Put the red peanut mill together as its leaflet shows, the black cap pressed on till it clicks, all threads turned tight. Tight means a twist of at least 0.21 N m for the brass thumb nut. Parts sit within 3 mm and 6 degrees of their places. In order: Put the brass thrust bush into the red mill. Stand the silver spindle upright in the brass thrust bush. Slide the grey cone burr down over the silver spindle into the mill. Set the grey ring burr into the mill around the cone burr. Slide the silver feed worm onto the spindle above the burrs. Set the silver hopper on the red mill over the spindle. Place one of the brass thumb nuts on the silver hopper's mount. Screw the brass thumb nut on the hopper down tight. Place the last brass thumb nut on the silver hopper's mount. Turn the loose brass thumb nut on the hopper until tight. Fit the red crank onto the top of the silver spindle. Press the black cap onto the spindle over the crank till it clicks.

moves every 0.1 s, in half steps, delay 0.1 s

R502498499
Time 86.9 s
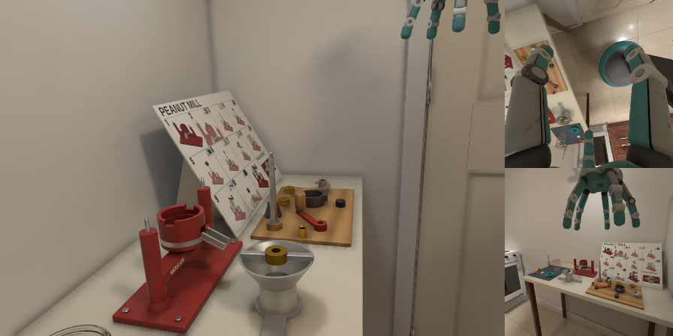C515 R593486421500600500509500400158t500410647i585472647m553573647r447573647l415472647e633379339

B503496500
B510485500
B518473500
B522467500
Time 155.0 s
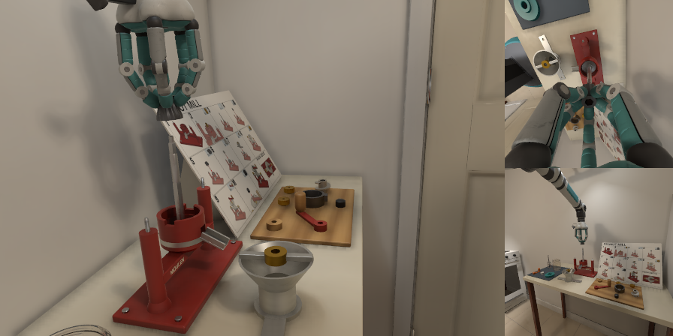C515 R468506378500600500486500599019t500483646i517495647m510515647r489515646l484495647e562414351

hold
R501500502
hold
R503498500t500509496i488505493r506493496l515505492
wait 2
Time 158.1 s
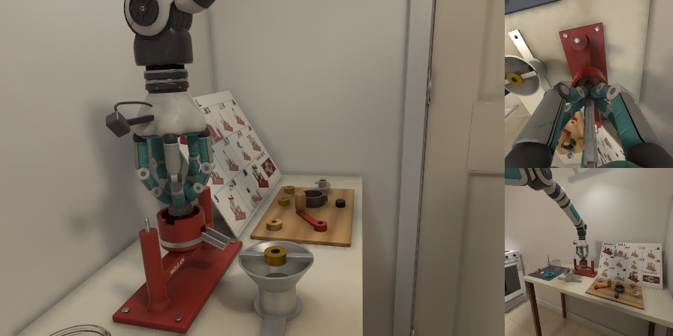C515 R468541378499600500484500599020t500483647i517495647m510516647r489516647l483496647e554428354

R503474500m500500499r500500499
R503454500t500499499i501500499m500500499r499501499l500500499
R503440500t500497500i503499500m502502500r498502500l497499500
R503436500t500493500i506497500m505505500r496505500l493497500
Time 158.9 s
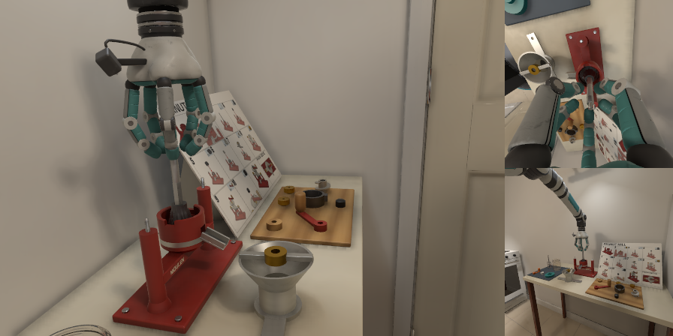C515 R468522378499600500484500599040t500472646i526492646m516523647r483523646l474492647e559419353

R538460538500498500500t500489500i512496500m507509500r493510500l489496500
R558478561503496500500t500489500i512496500m507509500r493510500l489496500
R570494574t500489500i512496500m507510500r493510500l488496500
R571506576503496500500t500489500i511496500m507510500r493509500l488496500
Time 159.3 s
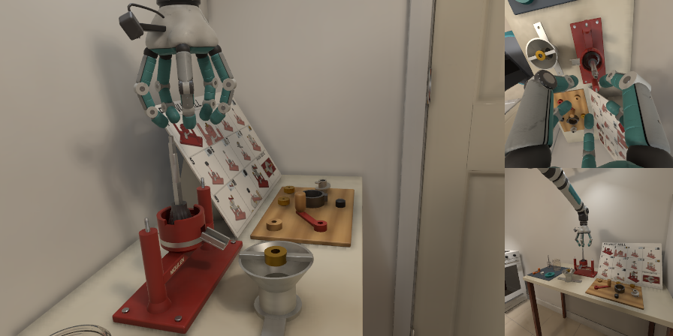C515 R476513387498600501482499598068t500458647i540487646m524533647r475535646l461488647e566411355

R571518576503494500500l492497500
R570522574503494500500i504499500r498502500
R570526574504494499500
R570528572506494500500
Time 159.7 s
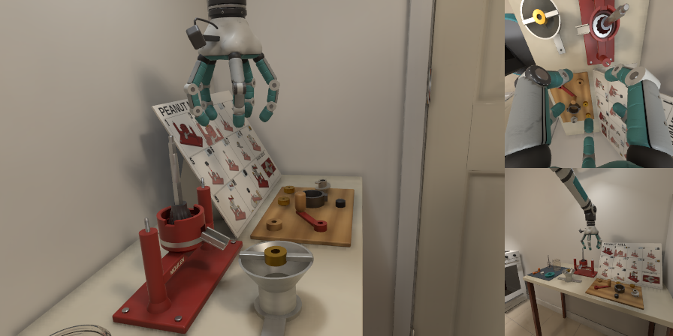C515 R491517403498600502479497598089t500448647i550484646m530542647r469543646l450484647e573406362

R569534570506494500500
R567536571506494500500
R566540570504494502500
R566544567503494500500
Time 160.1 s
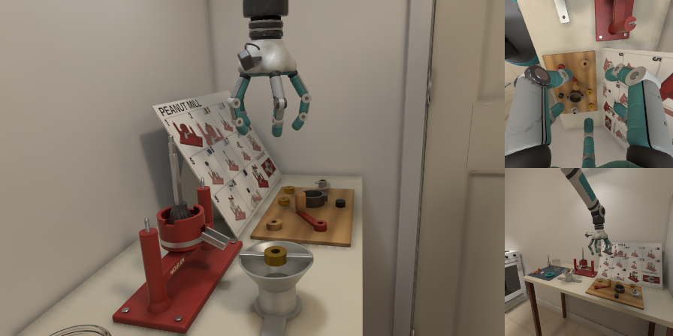C515 R506525420497600506474494596089t500447647i550484646m531543647r469543646l450484647e578405369

R565548565504494499500
R561552564506496500500
R557560559504496499500
R553566552503496500500
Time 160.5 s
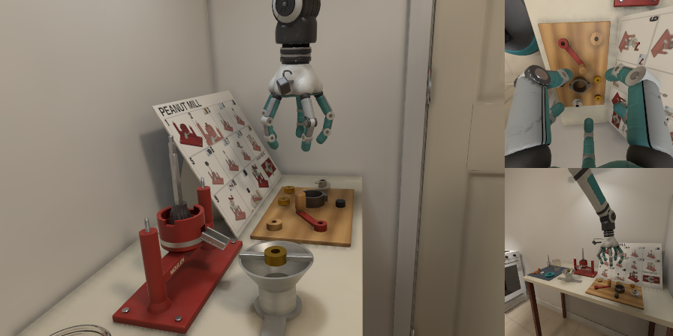C515 R520536435497600508470491595089t500447647i550484646m531543647r469543646l450484647e581408377

R541566541
R528560526503500500500
R513542512
R505522503
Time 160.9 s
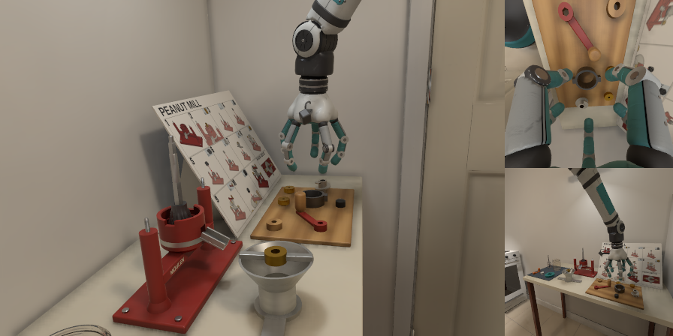C515 R529551445497600509468490594089t500447647i550484646m531543647r469543646l450484647e581417386

R504506499
hold
hold
hold
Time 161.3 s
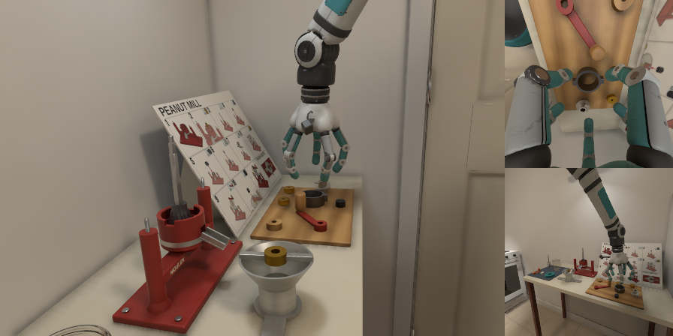C515 R529554445497599510468489594089t500447647i550484646m531543647r469543646l450484647e580419387

hold
hold
R502496496
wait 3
Rt500519501i490503502m511514500r490514500l510503502
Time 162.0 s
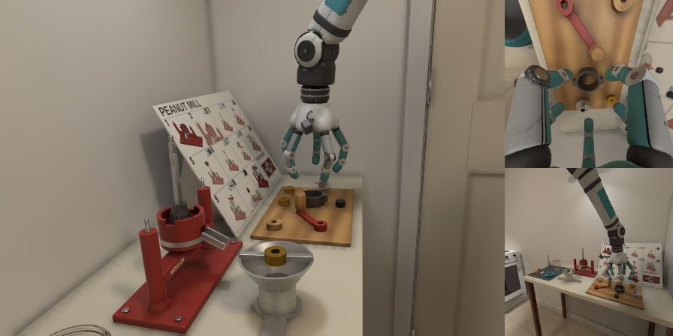C515 R529554445497599510468489594089t500447647i550484646m531543647r469543646l450484647e580418387

Rt500516503i493502503l508502503
Rt500517501i492502502m509512499r491512500l508503502
Rt500517499i490503501r496506500l511504501
Rt500514498i488504500l512504499
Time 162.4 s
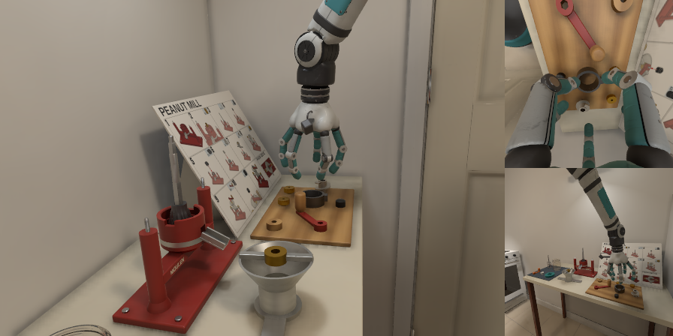C515 R529554445497599510468490594099t500466649i542486649m541556647r459556647l458486649e580418387

Ri488504499m501501500l513504499
Ri487504498l513504498
Ri488504498l511504498
hold
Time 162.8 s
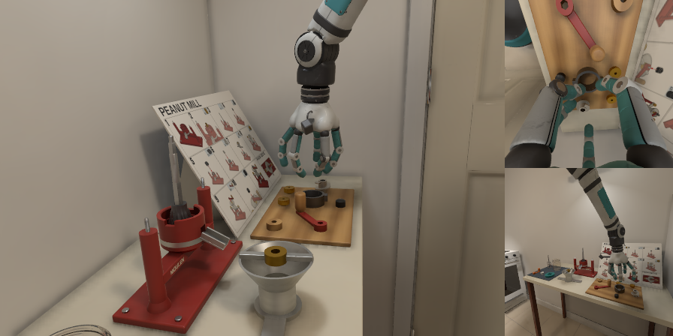C515 R529554445497599510468490594094t500478647i528491648m542558646r458558647l473491648e580418387

hold
hold
R510516475
R517534453
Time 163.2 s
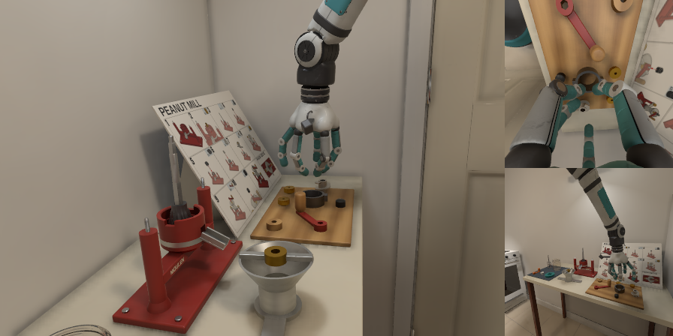C515 R529554445497599510468489594094t500478647i521493647m542558646r458558647l478493647e580418387

R519540449
R516540457
R509542474
R505542490
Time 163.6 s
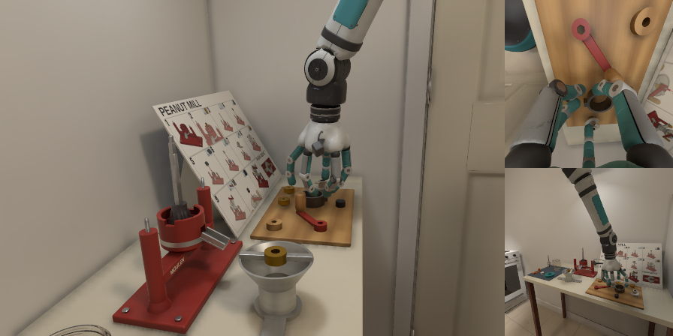C515 R533564435497599510468489594094t500478647i521493647m542558646r458558647l478493647e578419385

R502534499
R503524500
R503512500
hold
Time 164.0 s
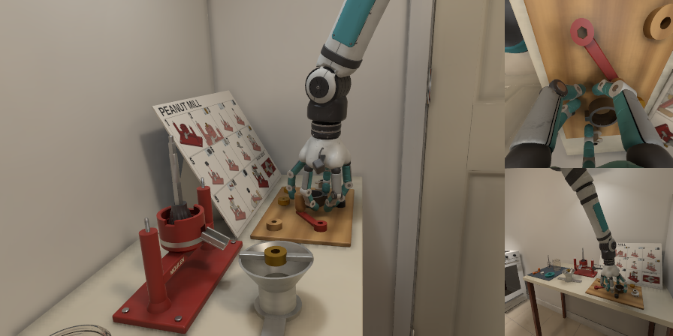C515 R533571434497599510468490594094t500478647i521493647m542558646r458558647l478493647e576424387

hold
hold
Rm491488501r509488501
Rm492489501
Rm492489501r508488501
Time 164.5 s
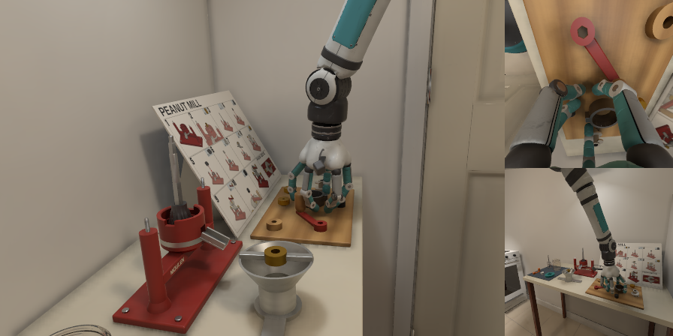C515 R533571435497599510468489594085t500478647i521493647m538552647r462552648l478493647e576425388

Rm493491501r507490501
Rm492491501r508490500
Rm492494500r508492499
Rm493497500r508496499
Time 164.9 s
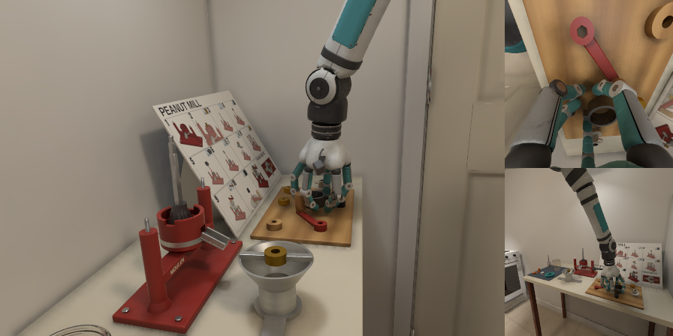C515 R533571435497599510468489594072t500478647i521493647m535544648r465542648l478493647e576425387

Rm493499500r508499500
Rr508500500
Rm493498500
hold
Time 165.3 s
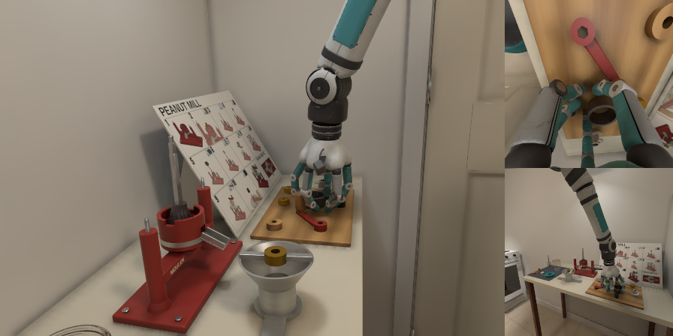C515 R533571434497599510468489594072t500478647i521493647m535544648r466542648l478493647e576425387

hold
R499468496
R496436493500496500500
R484412485500484500500
R472402471499472498500
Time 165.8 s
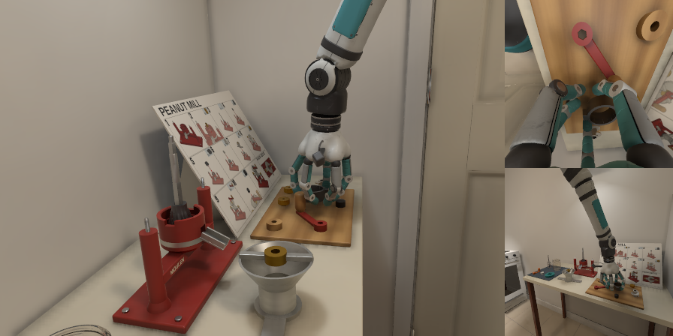C515 R532565434496599510467489594072t500478647i521493647m535543649r466542649l478493647e578420385

R460402460499460498500
R455412454497452497500
R451418450497446497500
R446422447497442500500
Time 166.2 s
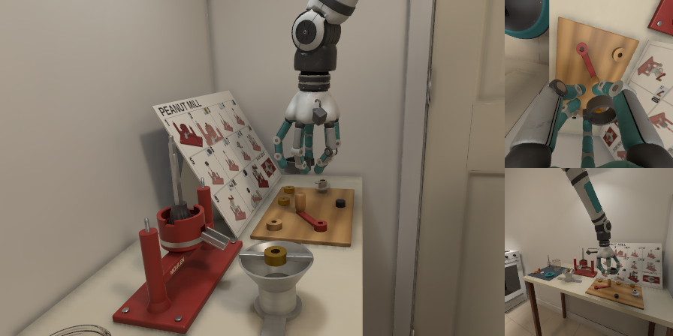C515 R524545426496600507442491581072t500478647i521493647m535543649r466542649l478493647e580408376

R444426442498438501500
R443430441498436501500
R440434441498436501500
R436438439498436501500
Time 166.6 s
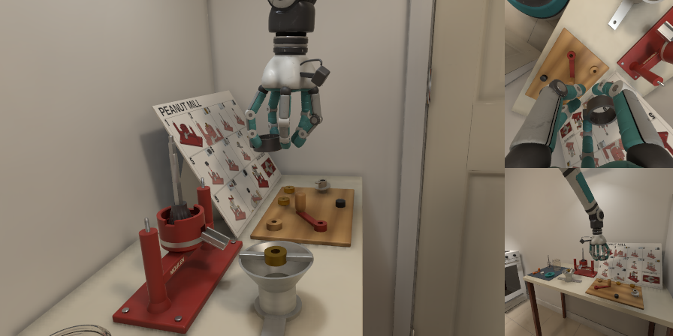C515 R511529413493600503411493545072t500478647i521493647m535543649r466542649l478493647e581401367

R436442436500440503500
R436444436498442504500
R435448435498446504500
R432454434501452504500
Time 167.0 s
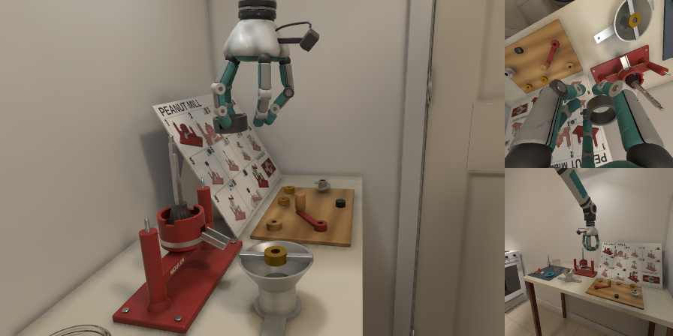C515 R498518401492600500400492506072t500478647i521493647m535543649r466542649l478493647e579400360

R431464433501462504500
R436476436500472503500
R456494456500484503500
R479508476
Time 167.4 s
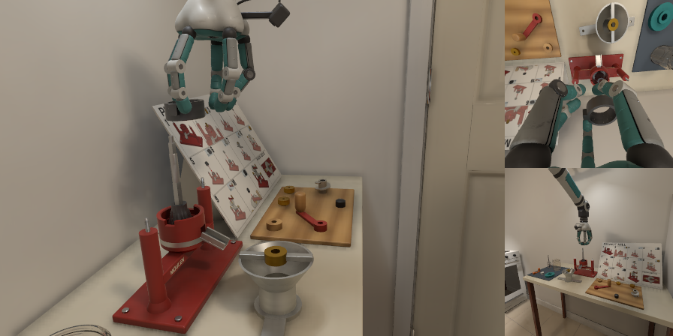C515 R481509385491600497405490470072t500478647i521493647m535543649r466542649l479493647e573402354

R493506492
R500500500
R503498500498500501500
hold
